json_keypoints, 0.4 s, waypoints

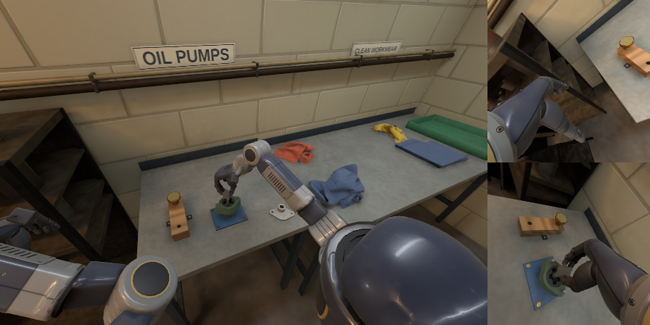R 560 -274 144, 0 0 -100, 86 50 0, 19, tips 15 28 124, 24 61 126, 7 62 125, -10 43 56, -22 41 51. L 547 208 252, 0 0 -100, -99 15 0, 96, tips 15 12 123, 21 -106 124, 4 -106 125, -13 -107 122, -28 -104 102. Base. Camera 107 -50 666, 66 -45 -60, -56 -83 0
{"right": {"points": [560.6, -274.0, 264.2, 543.7, -283.3, 144.2, 577.1, -263.8, 144.2], "thumb": [14.8, 28.2, 124.4], "index": [24.3, 61.4, 126.0], "middle": [6.5, 62.3, 125.3], "ring": [-9.7, 43.2, 55.8], "little": [-22.0, 41.3, 51.2]}, "left": {"points": [547.9, 208.6, 372.0, 489.9, 216.9, 252.2, 604.7, 200.0, 251.7], "thumb": [15.1, 12.0, 123.1], "index": [21.1, -105.7, 124.2], "middle": [4.0, -106.2, 125.3], "ring": [-12.5, -106.9, 121.5], "little": [-28.1, -104.4, 102.2]}, "base": [0.0, 0.0, 0.000]}

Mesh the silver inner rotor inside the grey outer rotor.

{"right": {"points": [559.1, -274.3, 245.3, 549.7, -279.4, 125.1, 570.5, -267.5, 125.4], "thumb": [16.9, 46.5, 118.6], "index": [22.0, 51.4, 122.8], "middle": [5.6, 54.1, 122.3], "ring": [-9.8, 42.6, 56.0], "little": [-21.6, 41.3, 51.3]}, "left": {"points": [548.3, 209.8, 372.0, 490.3, 218.0, 252.2, 605.1, 201.0, 251.7]}, "base": [0.5, -0.8, 0.000]}
